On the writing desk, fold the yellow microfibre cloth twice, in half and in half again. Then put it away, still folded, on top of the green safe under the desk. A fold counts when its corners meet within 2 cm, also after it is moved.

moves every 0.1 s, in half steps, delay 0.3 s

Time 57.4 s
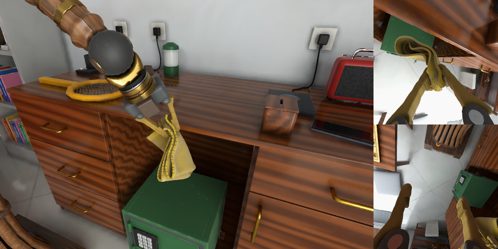C528 R416546303500600500537500593100e361479251 L494559360542586530586452516011e407472370

R497548500e511566506 L496548502e518584499
R497552500e512570504 L497552500e520588498
R497552500e513570505 L497550500e520586498
R499552502e513568505 L497552500e520586498
R498550503e512566507 L496548502e518582499
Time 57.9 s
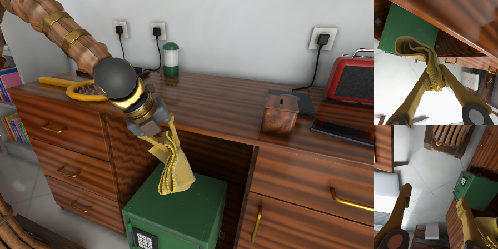C528 R416557303500600500537500593100e361490251 L494570360542586530586452516011e407483370

R496546502e511564506 L496544502e517580501
R497536500e509558505 L496534502e516574502
R497522500e509544505 L496520502e517560501
hold
hold
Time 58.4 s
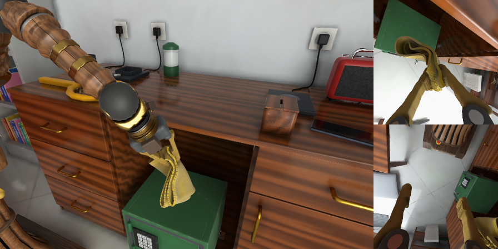C528 R416568303500600500537500593100e361501251 L494581360542586530586452516011e407494370

hold
hold
E400500
hold
hold
